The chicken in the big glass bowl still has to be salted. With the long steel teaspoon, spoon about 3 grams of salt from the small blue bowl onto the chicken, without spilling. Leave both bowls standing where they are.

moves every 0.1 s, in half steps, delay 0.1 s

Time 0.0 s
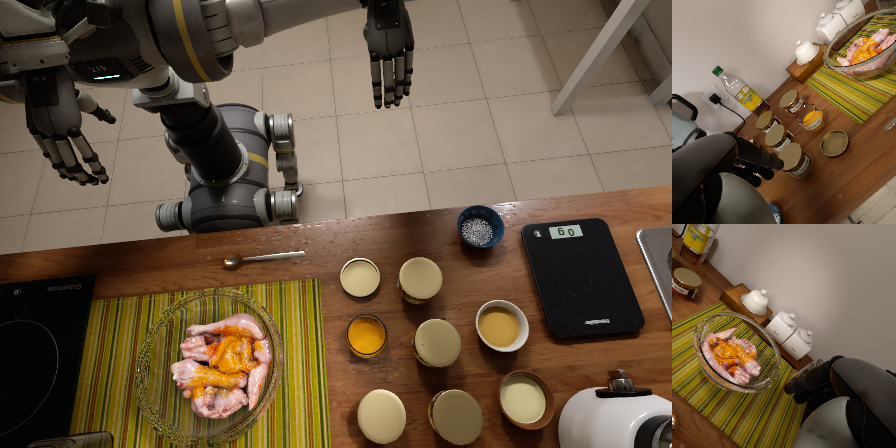C567 R409611327500600500508500400080t513490603i518589604m503590605r489590602l476588586e331575326 L506622362500600500492500600081t513510603i518411604m503410605r489410602l476412586e505635438

hold
Lm500501500
Li498500500m500516499r500509501l500502501
Li496500500m500537488r500536496l502520506
Li496500500m501547468r502554473l505545497
Li497500500m502535463r502544457l506551473
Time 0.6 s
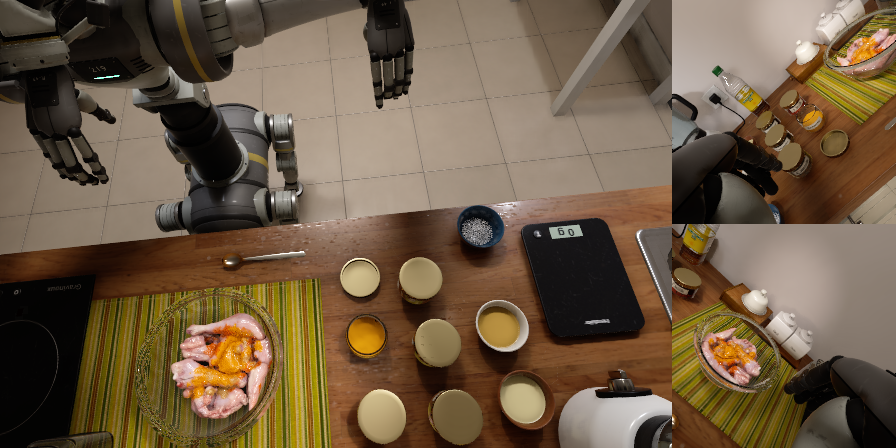C567 R409611327500600500508500400080t513490603i518589604m503590605r489590602l476588586e331575326 L506622362500600500492500600068t513510603i514411604m504448592r490447596l479435591e505635438

Lm501515473r502520462l504532460
Ll501510469
Lm500501495l500500488
Lm500500496r500499496l500500496
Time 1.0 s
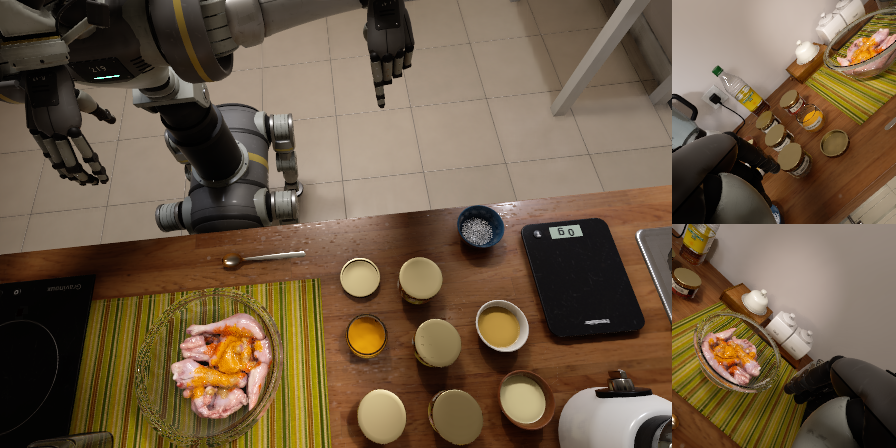C567 R409611327500600500508500400080t513490603i518589604m503590605r489590602l476588586e331575326 L506622362500600500492500600061t513511603i513411604m505463565r491467559l482468552e505635438

R498500498 L497502497t500497501i500503501
R495500497e491492506 L492508492t500493501i500507501
R489500496e480486511 L482516484t500491499i500510498
R482500494e478488511 L474524477t500490494i500510493
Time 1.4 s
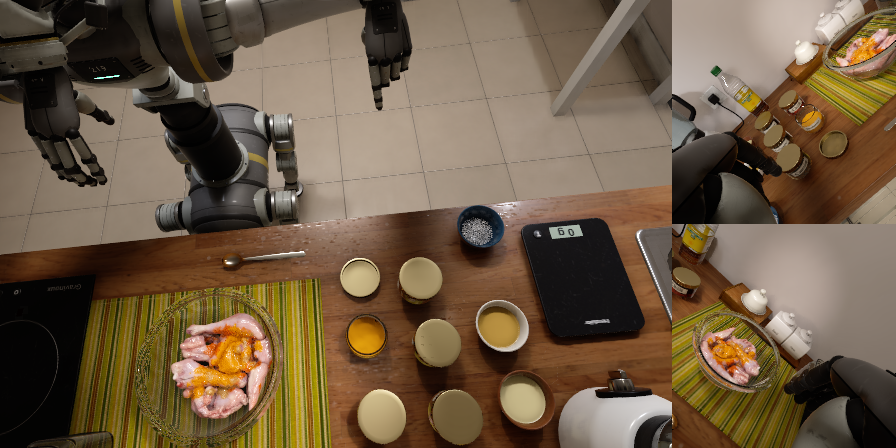C567 R408611327500600500508500400080t513490603i518589604m503590605r489590602l476588586e329573327 L504623360500600500492500600050t513504604i513419605m505463562r492466556l482468550e505635438

R477500489e471496507 L464534467t500489489i500509489
R470500486 L453542455500498500500t500489488i500509489
R466500485 L447548449t500490491i500509493
R466498485 L445550447t501490496i501509497e513500475
